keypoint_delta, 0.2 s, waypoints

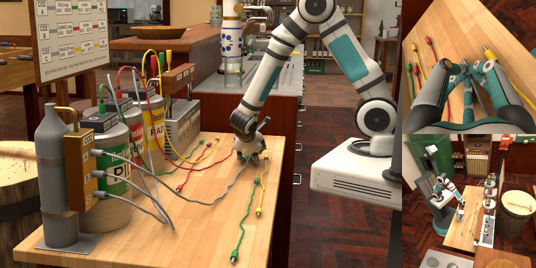R 181 527 1611, 19 68 71, -17 73 -66, 11, tips 0 -14 143, 12 -4 142, 9 10 143, -9 10 142, -12 -4 142. Base. Camera 547, 0 27 96, 100 0 0

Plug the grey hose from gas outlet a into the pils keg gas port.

R500492500498508493502492508t500505497i490504494m490491492r509491493l511505493
